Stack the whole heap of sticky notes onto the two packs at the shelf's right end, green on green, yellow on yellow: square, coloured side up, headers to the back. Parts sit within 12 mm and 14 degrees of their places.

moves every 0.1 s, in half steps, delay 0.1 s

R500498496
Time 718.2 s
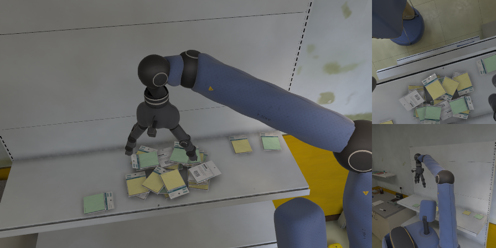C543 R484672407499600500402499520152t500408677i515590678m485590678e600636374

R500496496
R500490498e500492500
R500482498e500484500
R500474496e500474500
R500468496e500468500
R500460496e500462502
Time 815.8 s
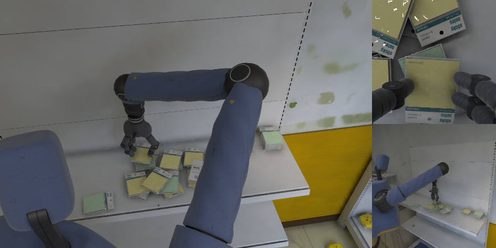C543 R457754483500600500402500520052t500462677i515536678m485536678e542632428

R585486515500492500500
R599490516500490500500
R605494517500490500500e560494468
R611496519500490498500e558494466
R615498520500488498500e558498466
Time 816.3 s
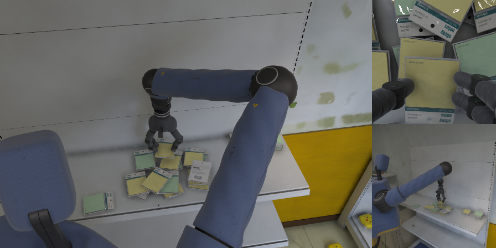C543 R482752487500600500401500511052t500462677i515536678m485536678e558629419

R621500520500488498500e560500464
R622500523500488500500e556502466
R624502523500488500500e554506467
R624502523500490498500e547508471
R623504521500490498500e543510472
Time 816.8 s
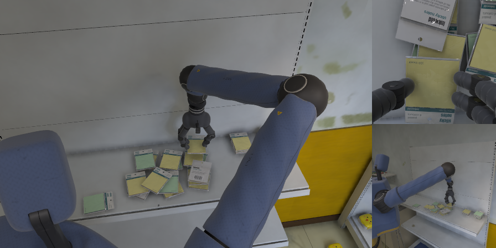C543 R516753493499600500400499500052t500462677i515536678m485536678e573628409

R618504522500488498500e537510476
R616504524500488498500e530510481
R610504523500490498500e524512486
R600504520500490498500
R590504521502490498500e527536495
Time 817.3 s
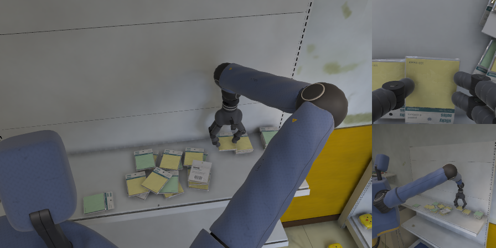C543 R548755499499600499401499490052t500462677i515536678m485536678e583630402

R576502522502492498500e524540500
R560504518500494498500e512530505
R533504511e499514508
R508510503
R496506500
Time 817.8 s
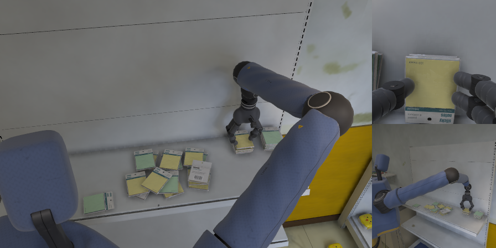C543 R565757504499600499401499484052t500462677i515536678m485536678e587636401

R494504497
hold
R498500498
hold
hold
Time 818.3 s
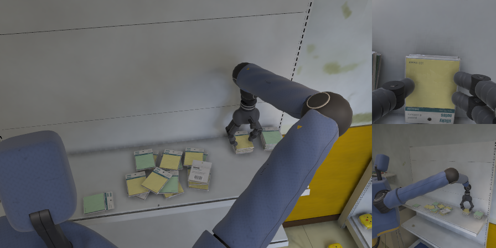C543 R564758504500600500401500484052t500462677i515536678m485536678e588636401

Rt500511497
R496498500t500508498i500495499m500495499
R496494500t500501499i500501499m500501499
R496488498t500495500i500505500m500505500
R496480498t500494500i500506500m500506500
R496474498
R496468498i500502500m500502500
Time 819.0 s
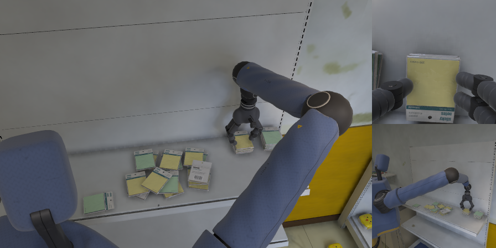C543 R564756504500600500401500484059t500459676i515540678m485540678e587635401

R496464496500498500500
R489466491500484500500
R478474482500466500500e493476493
R469482473500452500500e493472491
R461486468500442500500e493474489
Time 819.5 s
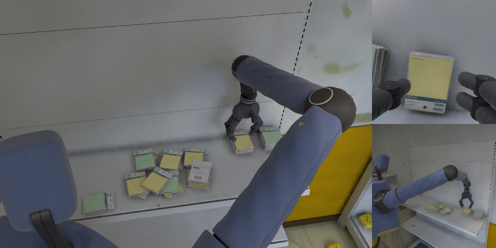C543 R563749502500600500404500472063t500456676i515542678m485542678e587630398

R458492463500436500500e505492490
R456498461500430500500e513506491
R454500459500426500500
R450502457500424500500
R446504454500424500500e509504493
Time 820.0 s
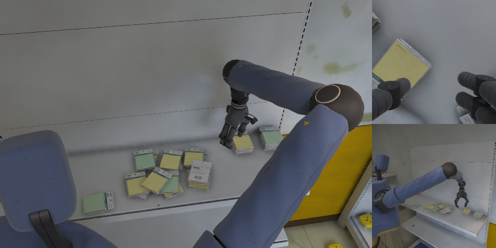C543 R552748493500600501438501422063t500456676i515542678m485542678e588625394

R444508454498422500500e515514495
R448510454498422500500e506504497
R449510452498422502500e496488496
R447512452500422502500e492484495
R446510454500422500500
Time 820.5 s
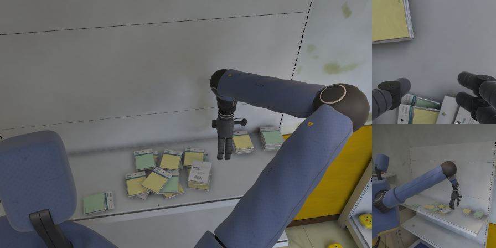C543 R539751481500600500505500400063t500456676i515542678m485542678e589623392

R448512454500422500500
R448512454500424502500
R452512459500426502500e508518505
R456510461500428500500e509520507
R458510461498432500500e499508508
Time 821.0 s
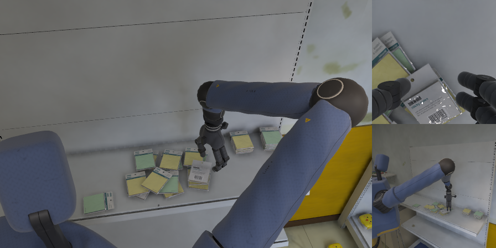C543 R525754470500600501569501428063t500456676i515542678m485542678e587620391

R459508466498440502500e491496505
R465506470500448502500
R472506477500458500500
R483510486500476500500
R494514495
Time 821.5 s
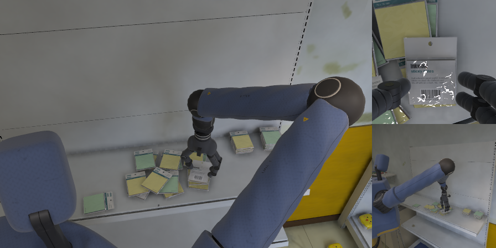C543 R516757462499600501596501473063t500456676i515542678m485542678e585619393

R498514500
R498512500
R496506498500500500500
hold
hold
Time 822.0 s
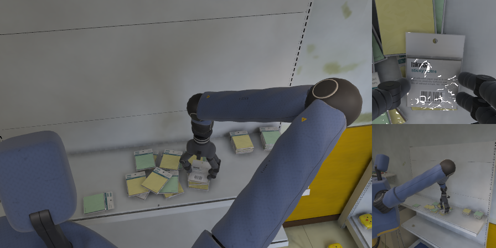C543 R516761461499600500597501477063t500456676i515542678m485542678e585621394

hold
hold
R498498500
Rt500508500i500492500m500492500
R498500500t500512500i500488500m500488500
Rt500512500i500488500m500488500
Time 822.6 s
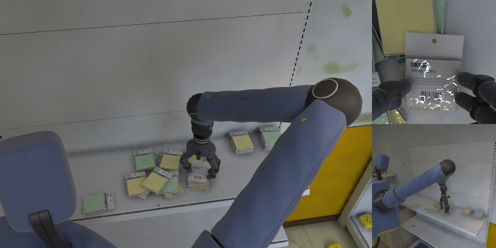C543 R516761461499600500597501477056t500460677i515539678m485539678e585621394

Rt500502500i500499500m500499500
Rt500506498i500497499m500498499
Rt500511497i500494498m500494498
Rt500511497
hold
hold
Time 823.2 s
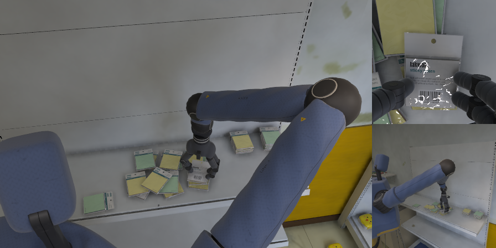C543 R516760462499600500597501477052t500462677i515536678m485536678e585621394

hold
R496500498
R496498498
R496494498
R498488498
R498480498
R496472498
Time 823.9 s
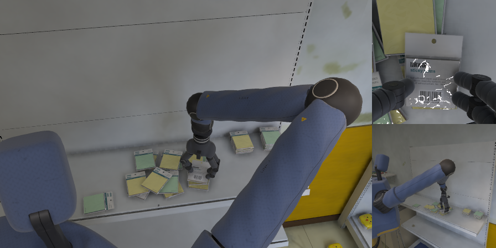C543 R516760461499600500597501477052t500462677i515536678m485536678e585620394

R500470502500508500500
R509472509500526500500e505492490
R520478518500542500500
R530482523500552500500
R535486528498562500500
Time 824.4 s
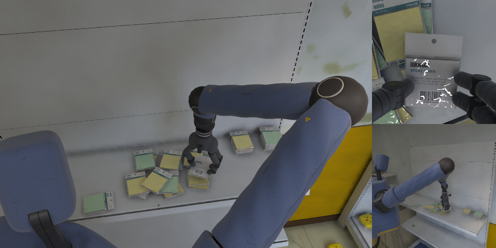C543 R519753463499600501592501460052t500462677i515536678m485536678e586618391

R539488530498568498500
R539492532500572498500e512520501
R541494534500574498500e512520501
R542494537500574498500e516526502
R546496537500576498500e516530504
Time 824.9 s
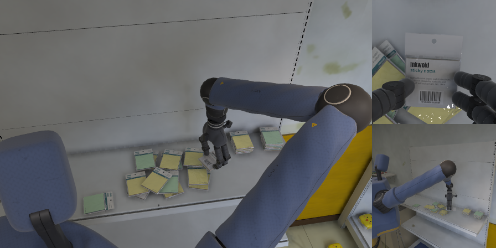C543 R530751472499600500550500414052t500462677i515536678m485536678e590622390

R546498537500578498500e514530505
R548498537500580498500e513530507
R546498539502580498500e511530509
R546500539500578498500e509530511
R544502537500578500500e507532513
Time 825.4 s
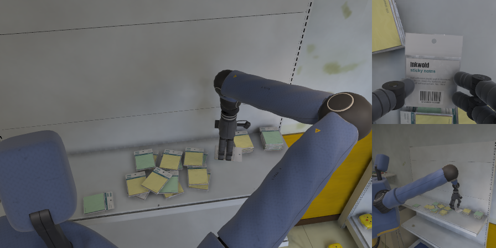C543 R544751482500600500480500402052t500462677i515536678m485536678e594629391

R544500537500576498500
R545502535500576498500
R541502534502572498500
R537502532502568498500
R535500528500564498500e499526514
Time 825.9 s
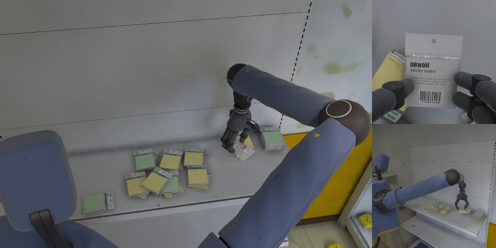C543 R557752492499600500421499439052t500462677i515536678m485536678e596637394

R530500523500558498500e490510515
R524502521500548498500e485494512
R515502514500532500500e487496511
R506506505502516500500e495506508
R498508498
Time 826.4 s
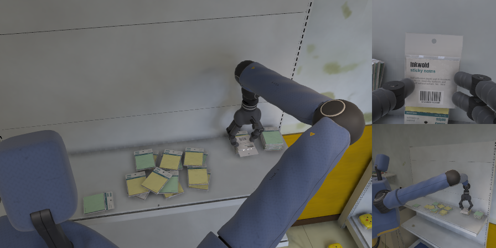C543 R565754498500600499402499482052t500462677i515536678m485536678e593638396

R498506498
R498504498
hold
hold
Rt500507498i500495499m500496499
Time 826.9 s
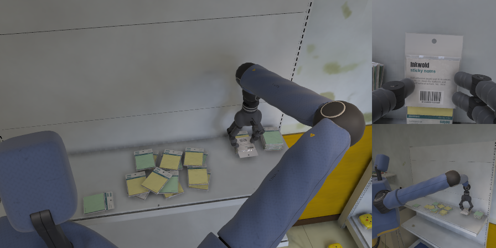C543 R565756499500600500401500485052t500462677i515536678m485537678e594639396

R496496498t500496500i500506500m500506500
R496494496502502500500t500483500i500518500m500518500
R499492494504504500500t500478500i500522500m500521500
R501492488510508503500t500483500i500516500
R502492484516512504500
R504496478523514506500
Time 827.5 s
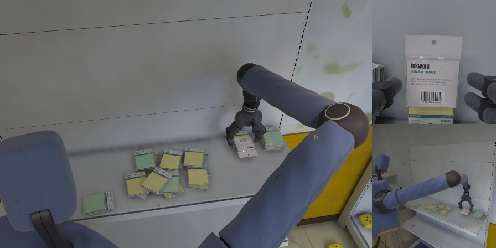C543 R565755498499600504401499488091t500443677i515556678m485556678e597640393

R504496478527514507500
R504500480529514507500
R502502484531512507500
R499508488529506507500
R497510492526502505500
